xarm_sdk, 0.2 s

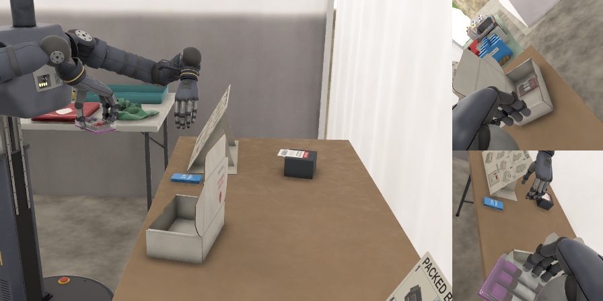R 461 -219 1143, -1 0 -100, 34 94 0, 53, tips 15 11 124, 21 79 125, 4 79 125, -13 79 121, -27 76 109. L 516 168 1049, 0 -1 -100, -31 95 -1, 68, tips 15 -5 125, 21 -88 125, 4 -89 126, -12 -90 122, -28 -92 108. Base. Camera 1279 -1286 1516, -36 87 -33, 92 39 1
right.set_servo_cartesian([461.2, -218.7, 1142.6, 180.0, -0.4, 160.0])
right.set_gripper_position(470)
right.move_thumb(15.0, 11.0, 124.4)
right.move_index(20.8, 79.0, 125.2)
right.move_middle(3.5, 79.3, 124.9)
right.move_ring(-12.7, 79.2, 121.4)
right.move_little(-27.5, 75.7, 109.0)
left.set_servo_cartesian([515.9, 168.4, 1049.3, -179.3, 0.0, -162.2])
left.set_gripper_position(604)
left.move_thumb(14.8, -5.5, 124.7)
left.move_index(20.5, -88.4, 125.4)
left.move_middle(3.8, -88.9, 125.5)
left.move_ring(-12.3, -89.5, 121.7)
left.move_little(-27.7, -92.0, 108.3)
base.move(0.0, 0.0, 0.0)

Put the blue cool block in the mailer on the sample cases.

right.set_servo_cartesian([461.2, -219.2, 1142.7, 180.0, -0.4, 160.0])
right.set_gripper_position(342)
right.move_thumb(14.7, 29.1, 122.4)
right.move_index(20.2, 69.4, 124.2)
right.move_middle(3.7, 73.8, 124.0)
right.move_ring(-12.4, 77.0, 121.0)
right.move_little(-27.5, 75.5, 109.0)
left.set_servo_cartesian([500.2, 201.1, 1001.2, -179.2, -0.2, -163.6])
left.set_gripper_position(615)
left.move_thumb(14.8, -4.7, 124.7)
left.move_index(20.5, -88.8, 125.4)
left.move_middle(3.8, -89.1, 125.5)
left.move_ring(-12.3, -89.9, 121.7)
left.move_little(-27.9, -91.1, 108.2)
